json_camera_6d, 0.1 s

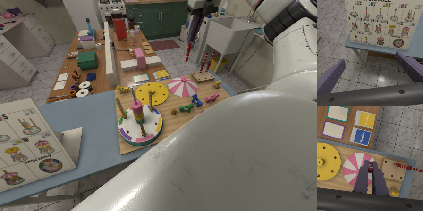R 171 -355 558, -9 42 90, 92 -31 23, 9. L -433 247 -9, -39 7 92, 80 -47 38, 128. Base. Head -37 52. Camera 497, 0 -62 -78
{"right": {"position": [0.171, -0.355, 0.558], "rotation": [-0.374, -0.854, 0.362, 0.923, -0.306, 0.232], "gripper": 0.009}, "left": {"position": [-0.433, 0.247, -0.009], "rotation": [-0.462, -0.878, -0.128, 0.797, -0.474, 0.376], "gripper": 0.128}, "base": [0.000, 0.000, 0.000], "head": [-0.651, 0.901]}

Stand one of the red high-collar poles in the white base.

{"right": {"position": [0.114, -0.342, 0.528], "rotation": [-0.419, -0.837, 0.353, 0.902, -0.340, 0.266], "gripper": 0.000}, "left": {"position": [-0.433, 0.247, -0.009], "rotation": [-0.462, -0.878, -0.128, 0.797, -0.474, 0.375], "gripper": 0.128}, "base": [0.000, 0.000, 0.000], "head": [-0.649, 0.901]}
